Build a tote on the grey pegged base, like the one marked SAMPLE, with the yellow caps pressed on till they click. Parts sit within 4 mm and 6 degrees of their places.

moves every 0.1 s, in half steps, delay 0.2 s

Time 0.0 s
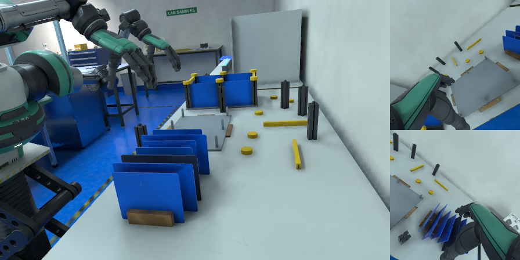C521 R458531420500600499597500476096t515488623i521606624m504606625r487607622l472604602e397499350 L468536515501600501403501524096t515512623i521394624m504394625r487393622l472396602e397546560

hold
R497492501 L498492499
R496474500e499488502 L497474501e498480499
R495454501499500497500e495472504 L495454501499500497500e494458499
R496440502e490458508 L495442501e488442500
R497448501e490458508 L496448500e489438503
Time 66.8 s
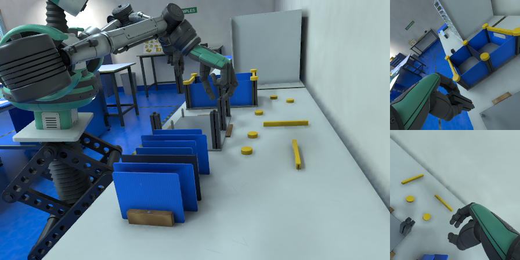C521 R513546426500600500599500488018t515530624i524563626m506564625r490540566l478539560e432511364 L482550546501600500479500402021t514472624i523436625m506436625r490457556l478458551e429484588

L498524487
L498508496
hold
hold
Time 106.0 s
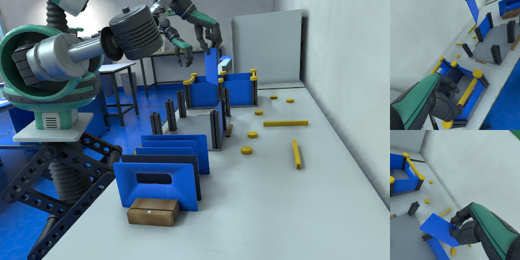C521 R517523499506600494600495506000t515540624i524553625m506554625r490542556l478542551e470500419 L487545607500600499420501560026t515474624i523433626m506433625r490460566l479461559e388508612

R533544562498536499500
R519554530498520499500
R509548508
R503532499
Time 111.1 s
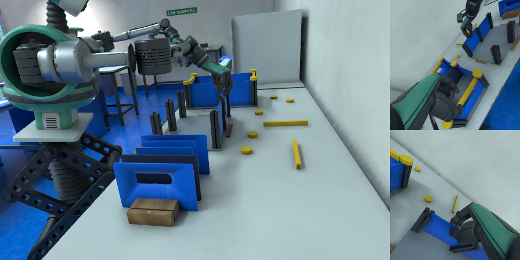C521 R525567512508600497596492474000t515540624i524553625m506554625r490542556l478542551e472518437 L487545607500600498420501560026t515474624i523433626m506433625r490460566l479461559e388508612

hold
R500500500
hold
R500500500
hold
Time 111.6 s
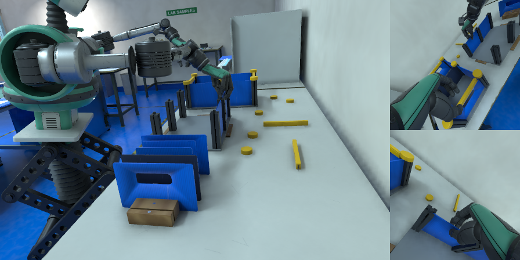C521 R525569512508600497596492474000t515540624i524553625m506554625r490542556l478542551e472519437 L487545607501600499420501560026t515474624i523433626m506433625r490460566l479461559e388508612

Rt501505499i499497499m500498499
R500498500t499500500i500499500m500499500
R500496500t500499500i500501500m500501500
R500496500t500499500i500502500m500502500
R500496500t500498500i500503500m500503500
Rt500497500i500503500m500503500
Rt500494500i500506500m500506500r500500503l501498502
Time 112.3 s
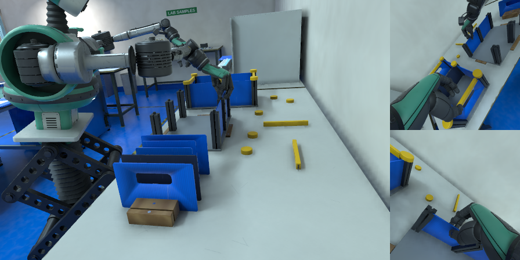C521 R525568512508600497596492474003t514538625i524555625m506556626r490542556l478542551e472519437 L487545607501600498420501560026t515474624i523433626m506433625r490460566l479461559e388508612

Rr500499503l500499503
Rr500498507l501498506
Ri499502500
R498486499l500499502
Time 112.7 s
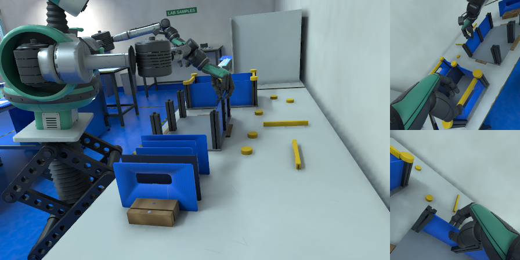C521 R525568512508600497596492474014t514533625i524560625m506561626r490541559l478541553e472519437 L487545607501600498420501560026t515474624i523433626m506433625r490460566l479461559e388508612

R498466496500498500500t501500500r500500502l500500502
R489444479501490498500r500500502
R477432453501476498500m500499500r500500502e502466419
R460442415500460500500t500498500i500502500m500501500r500500502l500500502e493470368
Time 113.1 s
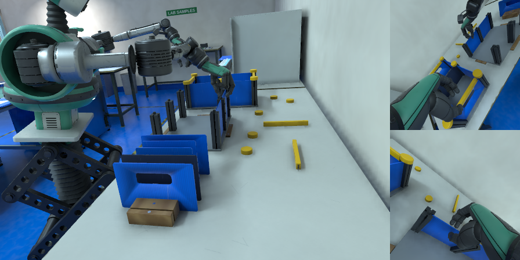C521 R525564512508600497596492475015t515532625i523562625m506562626r490540564l478539557e473516434 L487545607501600498420501560026t515474624i523433626m506433625r490460566l479461559e388508612

R445464385499444502500e473486327
R435488368499436502500i500501500e444504306
R431496363499432502500e412510305
R429502362501432503500e384510321
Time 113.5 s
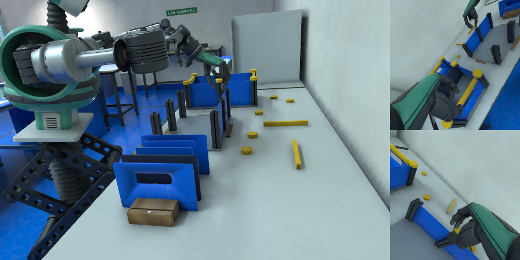C521 R516554494509600500599491505018t515531625i523563625m506563626r490540566l478540559e468513403 L487545607500600498420501560026t515474624i523433626m506433625r490460566l479461559e388509612

R431502363501430503500e357504337
R431506366499432502500
R433506367499432502500
R434510369499434502500
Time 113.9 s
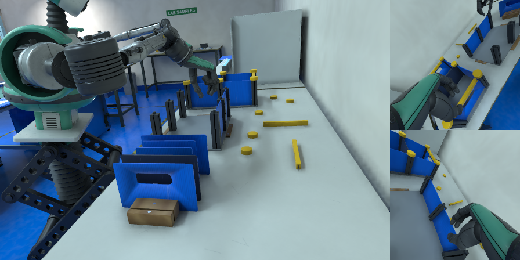C521 R503554466507600504586492551018t515530625i523563625m506563626r490540566l478540560e441514369 L487545607500600498420501560026t515474624i523433626m506433625r490460566l479461559e388508612

R438510370501434503500
R439512372501436503500
R441514376501438503500
R449516395502446501500
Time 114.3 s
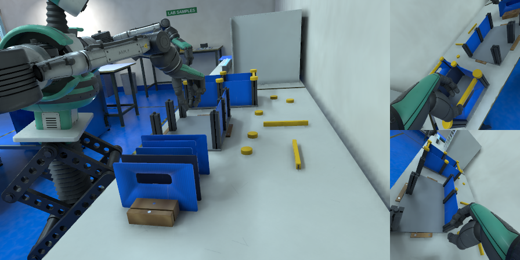C521 R489556440505600506555493583018t515530625i523563625m506563626r490540566l478540560e412513357 L487545607501600498420501560026t515474624i523433626m506433625r490460566l479461559e388508612

R464516425502460501500e462504498
R479514457499478502500
R492508481499490502500
hold
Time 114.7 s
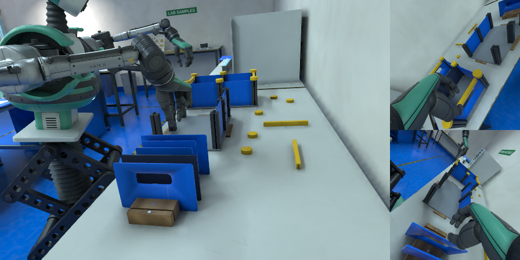C521 R480559421503600508525492597018t515530625i523563625m506563626r490540566l478540560e401513356 L486545607501600498420501560026t515474624i523433626m506433625r490460566l479461559e388508612

hold
hold
R498508499499500502500t500502500i500499500m500499500
R497520501
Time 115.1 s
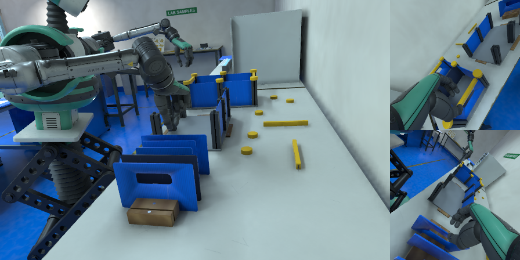C521 R480560420502600508522492597018t515530625i523563625m506563626r490540566l478540560e401513356 L487545607501600499420501560026t515474624i523433626m506433625r490460566l479461559e388508612

R497534501501500503500
R497542501501500503500
R498542499499500502500
R498534499
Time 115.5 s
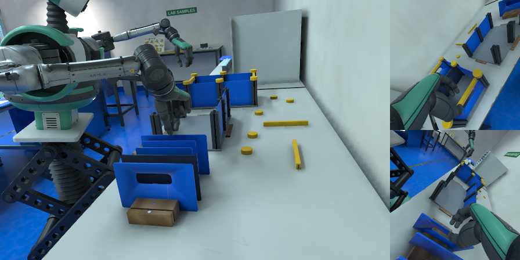C521 R479566420500600507522493597016t515532625i523562625m506562626r490540566l478540560e401513356 L487545607501600498420501560026t515474624i523433626m506433625r490460566l479461559e388508612

R498518499
hold
R500500500
hold
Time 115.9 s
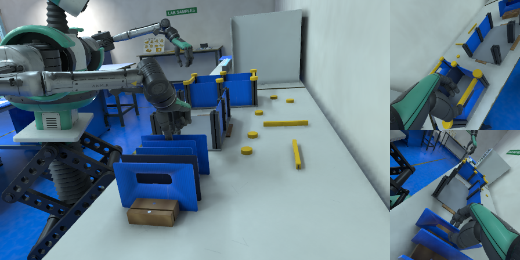C521 R479571419500600507522493597016t515532625i523562625m506562626r490540566l478540560e402513356 L487545607501600498420501560026t515474624i523433626m506433625r490460566l479461559e388508612

Rt500504500i500497500m500497500
Rt500506500i500495500m500494500
Ri500495500
Rt500506500i500495500m500494500
Rt500506500i500495500m500494500
Rt500505500i500495500m500494500
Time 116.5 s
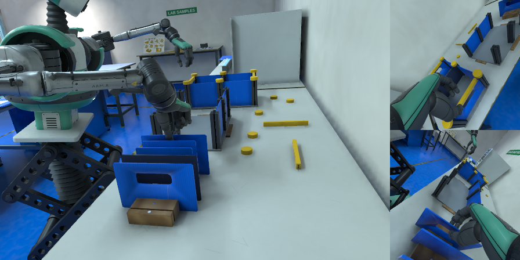C521 R479571419500600507522493597005t515537625i523558626m506557626r490540566l478540560e402513356 L487545607501600499420501560026t515474624i523433626m506433625r490460566l479461559e388508612

Rt500503499i500497500m500498499
Rt501508497i500498499m500497498r500500499l501500499
Rt501512496i499497498m500496497r500500497l501500497
hold
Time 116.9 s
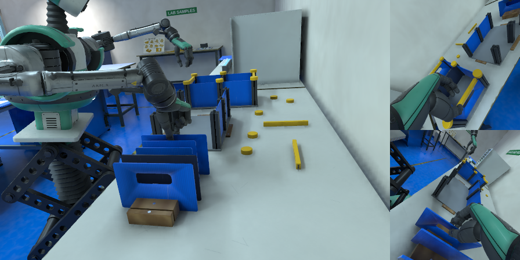C521 R479571420500600507522493597000t515539625i524554626m506554626r490540566l478540559e402513356 L487545607501600498420501560026t515474624i523433626m506433625r490460566l479461559e388508612

R500498500i499495498m499494497r500500497
R499490502r500500497l500500498
R499478502l500500498
R500458500r500500497l501501498
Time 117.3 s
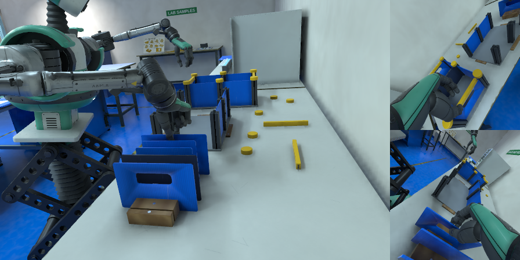C521 R479570420500600507522493597000t515541625i524554625m506554626r490540562l479540556e402513356 L487545607501600499420501560026t515474624i523433626m506433625r490460566l479461559e388508612

R500438500r500500497l501501498
R500410500
R500388500r500501497l500500498
R499374502
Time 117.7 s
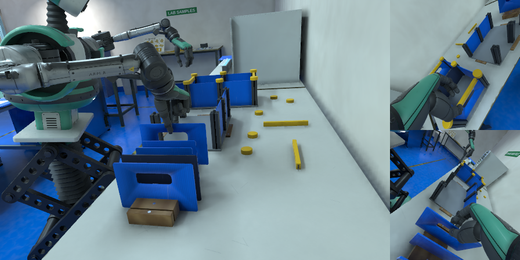C521 R479558420500600507522493597000t515541625i524554625m506554626r491540559l479541554e401513356 L487545607501600499420501560026t515474624i523433626m506433625r490460566l479461559e388508612

R500370512l500500498
R503386537500500500500
R509412566499500497500r499501499l500501499
R517444601498500496500
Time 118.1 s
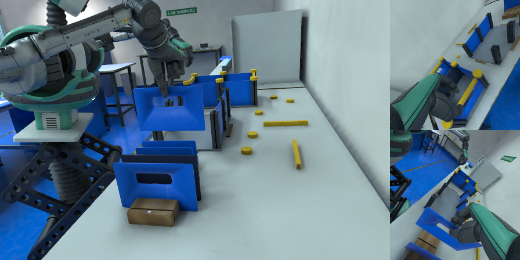C521 R479533423501600507523493597000t515541625i524554625m506554626r491541557l479541552e407512357 L487545607501600499420501560026t515474624i523433626m506433625r490460566l479461559e388508612

R518464625499500495500
R519484632499500495500r500502499e602486533
R517500624500500496500e591484536
R512524593500500496500e557490525
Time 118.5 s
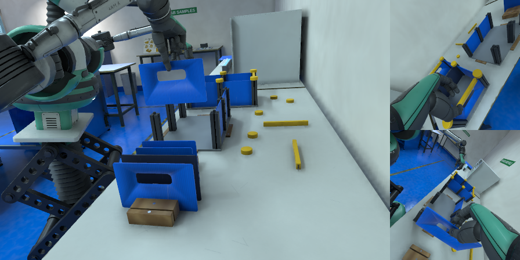C521 R483524446504600505522494597000t515541625i524554625m506554626r490542556l478541551e427510362 L487545607500600499420501560026t515474624i523433626m506433625r490460566l479461559e388508612

R507548558
R505548526502502497500
R501540505
R498522499501500498500
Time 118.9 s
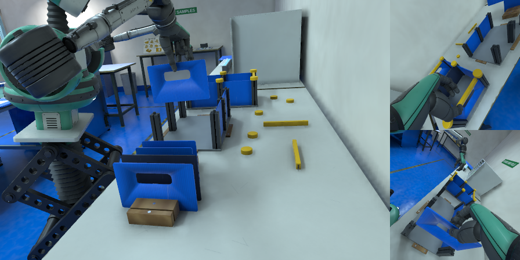C521 R485531460506600505522494597000t515541625i524554625m506554626r490543556l478541551e435510366 L487545607501600498420501560026t515474624i523433626m506433625r490460566l479461559e388508612

hold
hold
hold
R501500498
